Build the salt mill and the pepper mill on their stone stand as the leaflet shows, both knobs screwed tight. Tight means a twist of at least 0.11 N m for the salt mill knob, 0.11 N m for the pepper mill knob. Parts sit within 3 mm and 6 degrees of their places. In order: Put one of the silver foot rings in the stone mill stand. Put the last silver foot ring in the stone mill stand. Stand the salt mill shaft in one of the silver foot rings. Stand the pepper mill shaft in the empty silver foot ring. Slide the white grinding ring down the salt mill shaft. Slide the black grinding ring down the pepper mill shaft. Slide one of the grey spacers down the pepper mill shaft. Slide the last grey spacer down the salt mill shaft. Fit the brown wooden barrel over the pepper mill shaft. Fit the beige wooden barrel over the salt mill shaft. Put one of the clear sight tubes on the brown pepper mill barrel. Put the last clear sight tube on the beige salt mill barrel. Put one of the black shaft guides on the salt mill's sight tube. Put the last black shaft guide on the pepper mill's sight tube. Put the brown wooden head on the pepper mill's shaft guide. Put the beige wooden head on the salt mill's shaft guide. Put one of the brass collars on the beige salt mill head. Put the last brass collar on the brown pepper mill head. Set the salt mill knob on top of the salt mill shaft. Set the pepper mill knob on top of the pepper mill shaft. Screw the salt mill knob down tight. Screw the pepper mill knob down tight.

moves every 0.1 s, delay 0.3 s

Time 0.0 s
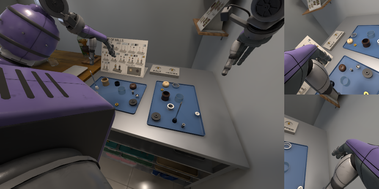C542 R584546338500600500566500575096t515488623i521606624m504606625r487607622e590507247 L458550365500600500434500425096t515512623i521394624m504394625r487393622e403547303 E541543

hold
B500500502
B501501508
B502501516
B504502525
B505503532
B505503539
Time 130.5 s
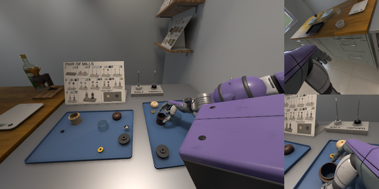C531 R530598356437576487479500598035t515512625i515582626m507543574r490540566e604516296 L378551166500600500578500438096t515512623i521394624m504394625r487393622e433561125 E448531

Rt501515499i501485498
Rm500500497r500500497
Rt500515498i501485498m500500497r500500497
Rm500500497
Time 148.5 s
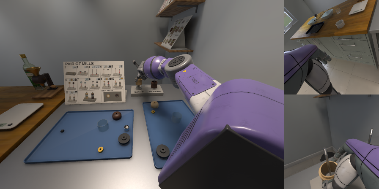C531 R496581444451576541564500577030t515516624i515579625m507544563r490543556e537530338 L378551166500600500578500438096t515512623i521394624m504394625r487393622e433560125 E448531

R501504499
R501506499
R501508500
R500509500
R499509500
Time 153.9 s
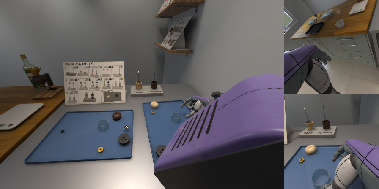C531 R560591358436577501503500600045t515506624i515588625m507544574r490540566e609565261 L378551166500600500578500438096t515512623i521394624m504394625r487393622e433561125 E448531

R486516500501500501500
R486516500
R488514500500500500500
R492509500
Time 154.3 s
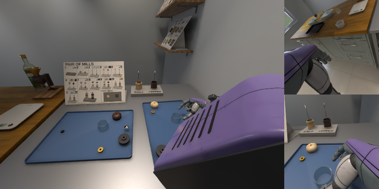C531 R556596359435576502503500600045t515506624i515588625m507544574r490540566e608567262 L378551166500600500578500438096t515512623i521394624m504394625r487393622e433561125 E448531

R495506500
hold
hold
hold
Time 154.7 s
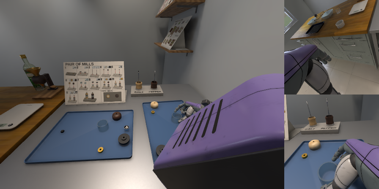C531 R553601358435576502503500600045t515506624i515588625m507544574r490540566e607569262 L378551166500600500578500438096t515512623i521394624m504394625r487393622e433561125 E448531

Rt500506500i500493500
Rt500512500i500488500
Rt500505500i500495500
Ri500499500
Rt499500500i500498500
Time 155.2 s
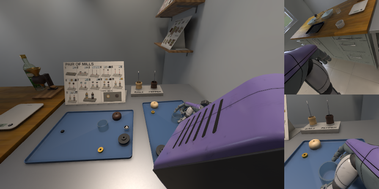C531 R552601358435576502503500600037t515510624i515582625m507544574r490540566e607569262 L378551166500600500578500438096t515512623i521394624m504394625r487393622e433561125 E448531

Rt500506500i500491500m500500499r500500499
Rt501512499i501486499m500500497r500500497
Rt501514499i501486498
Rt501516498i502485498m500500497r500500497
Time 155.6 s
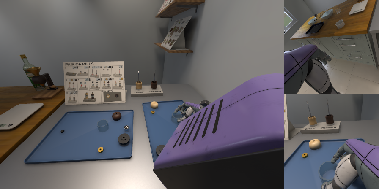C531 R552601358435576502503500600034t515512624i515580625m507544574r490540566e607569262 L378551166500600500578500438096t515512623i521394624m504394625r487393622e433561125 E448531

Rt501516498m500500497r500500497
Rm500500497
R500499500i501485497m500500497r500500497
R500494500
R500490500m500500497r500501497
